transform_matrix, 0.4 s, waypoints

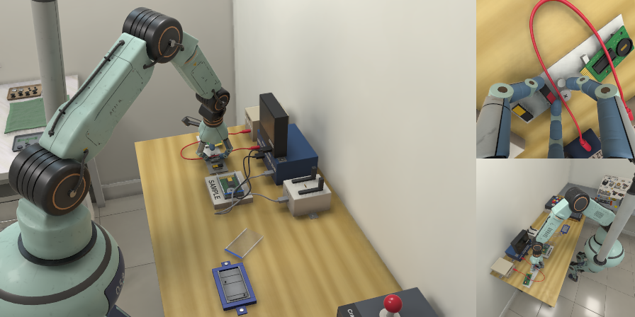R 261 515 25, -6 26 -96, 75 65 13, 37, tips 0 -27 147, 22 13 146, -23 14 146. Base. Camera 386 -784 920, -3 82 -58, 100 2 -3
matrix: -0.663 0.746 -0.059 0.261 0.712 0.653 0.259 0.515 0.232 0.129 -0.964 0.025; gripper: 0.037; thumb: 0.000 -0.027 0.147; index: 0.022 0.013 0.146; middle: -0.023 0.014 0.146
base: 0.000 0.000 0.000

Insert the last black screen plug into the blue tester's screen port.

matrix: -0.663 0.746 -0.059 0.261 0.712 0.653 0.258 0.515 0.232 0.129 -0.964 0.031; gripper: 0.020; thumb: 0.000 -0.024 0.146; index: 0.021 0.012 0.145; middle: -0.020 0.011 0.145
